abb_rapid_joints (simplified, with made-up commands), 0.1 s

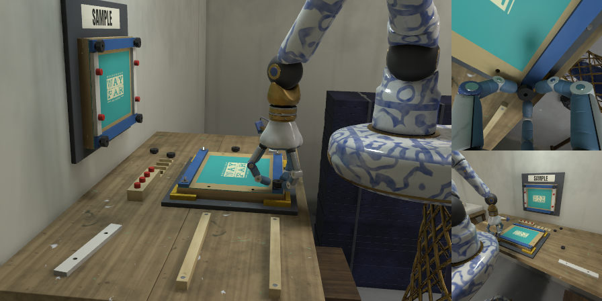R joints -66 41 -48 137 69 33 137, 343 121 51, -1 1 -100, -100 -6 1, 33, tips 0 -25 132, 21 12 132, -21 13 132. Torso joints 573. Base. Camera 362 1056 384, 10 -96 -27, -99 -12 3
MoveAbsJ [-66.2,41.4,-48.4,136.9,68.8,32.7,136.9], v10, fine, tool0;
g_MoveTo 33.2;
Set_thumb [0.0,-25.5,131.9];
Set_index [20.6,11.7,132.2];
Set_middle [-20.6,13.4,132.4];
Set_torso [572.9];
Set_base [0.0,0.0,0.0];

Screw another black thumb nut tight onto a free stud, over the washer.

g_MoveTo 35.3;
Set_thumb [0.0,-26.0,131.9];
Set_index [21.4,12.4,132.1];
Set_middle [-22.1,12.6,132.6];
Set_base [0.1,0.1,0.0];
